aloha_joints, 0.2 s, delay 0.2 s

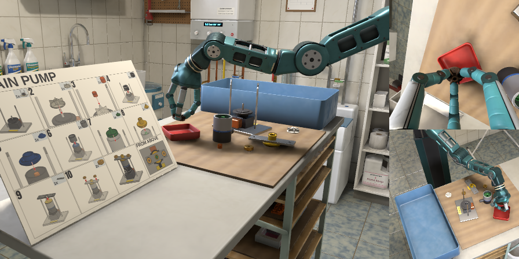R joints -38 55 48 -22 -57 -145, 631 387 83, 17 12 -98, -97 -16 -19, 26, tips 0 -18 152, 20 11 153, -20 12 153. Torso joints 701. Base. Camera -196 1160 371, 67 -68 -29, -71 -70 2
[-0.667, 0.966, 0.835, -0.386, -0.989, -2.534, 0.18, 0.000, -0.018, 0.152, 0.020, 0.011, 0.153, -0.020, 0.012, 0.153, 0.701, 0.000, 0.000, 0.000]

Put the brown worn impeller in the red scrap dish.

[-0.667, 0.969, 0.852, -0.382, -1.007, -2.543, 0.08, 0.000, -0.008, 0.147, 0.005, 0.004, 0.146, -0.005, 0.003, 0.145, 0.687, 0.000, 0.000, 0.000]
